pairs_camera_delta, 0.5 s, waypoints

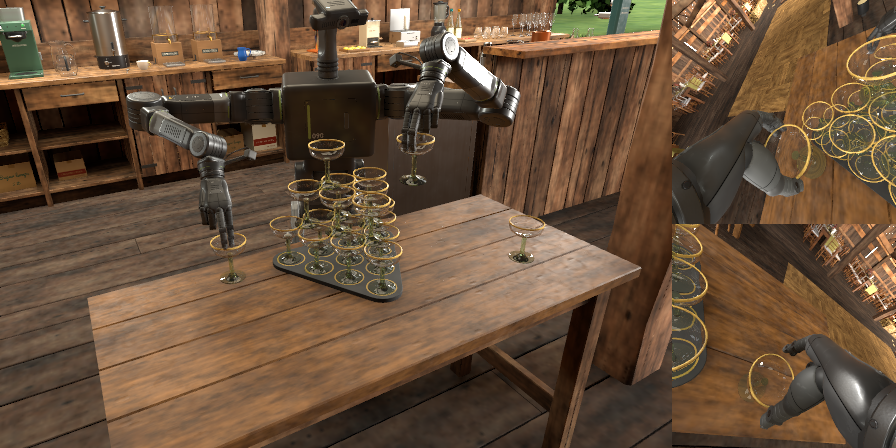R -277 22 1241, 1 90 44, 27 42 -87, 96, tips 15 -13 123, 23 103 125, 6 106 126, -10 40 66, -21 39 60. L 191 -198 1171, 2 90 44, 43 -40 81, 79, tips 15 -1 124, 24 -95 125, 6 -95 125, -11 -43 56, -22 -42 51. Base. Camera 1423, -2 -90 -43

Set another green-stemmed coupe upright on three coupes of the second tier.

R: position x=-1 y=+0 z=+0 thumb thumb_x=+0 thumb_y=+0 thumb_z=+0 index index_x=+0 index_y=+4 index_z=-1 middle middle_x=+0 middle_y=+0 middle_z=+0 ring ring_x=+0 ring_y=+0 ring_z=-1 little little_x=+0 little_y=+0 little_z=+0 | L: position x=-115 y=-10 z=-21 rotation rx=-0.4 ry=+1.2 rz=+0.7 grip=-15 thumb thumb_x=+1 thumb_y=-27 thumb_z=-1 index index_x=-2 index_y=+18 index_z=+1 middle middle_x=+1 middle_y=+11 middle_z=-1 ring ring_x=+0 ring_y=+0 ring_z=+0 little little_x=+1 little_y=+1 little_z=+1 | base forward=+0 left=+0 turn_left=+0.0
